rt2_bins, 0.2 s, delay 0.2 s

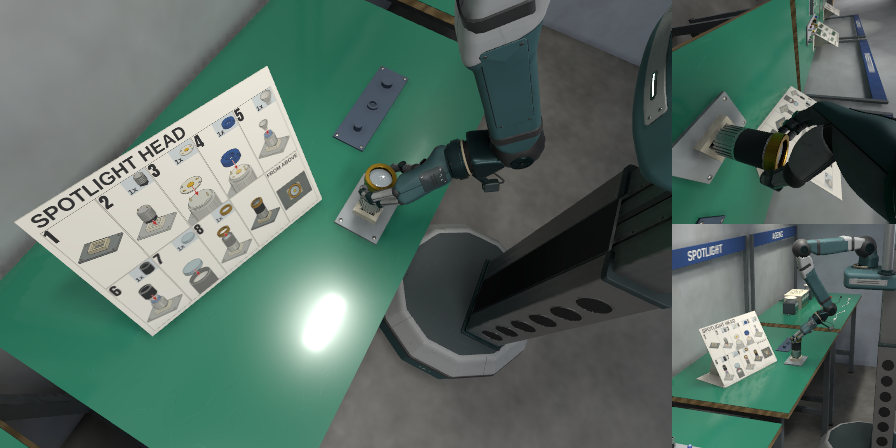R 386 149 132, 67 -23 -71, 32 95 0, 62, tips 15 8 124, 24 85 126, 6 85 125. Camera 345 534 757, 11 -39 -92, -89 -45 8

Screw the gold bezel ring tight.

0 129 128 128 129 130 127 109 128 125 128 128 125 128 128 128 128
